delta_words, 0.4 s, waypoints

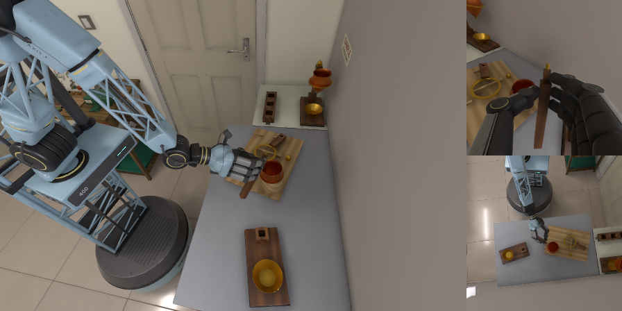R 28 599 466, 88 45 13, 25 -21 -95, 16, tips 0 -19 175, 30 18 178, 0 21 178, -30 19 178. Base. Camera 846, -7 76 64, 100 9 0

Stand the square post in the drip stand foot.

R left 3 up 20 near 161 tipaway 13 cw 8 tipright 23 close 15t500523490i500488496m500487495r500488496 B500500500
